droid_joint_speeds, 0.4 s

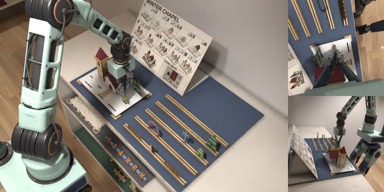R joints -34 31 -17 113 14 38 98, 450 152 929, 0 0 -100, -100 0 0, 3. Torso joints 399. Base. Camera -45 -543 1914, 42 48 -77, 75 -66 0

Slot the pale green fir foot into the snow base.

[0.02, 0.04, 0.02, 0.02, 0.02, -0.06, -0.02, 1.00, 0.000, 0.000, 0.000, 0.000]
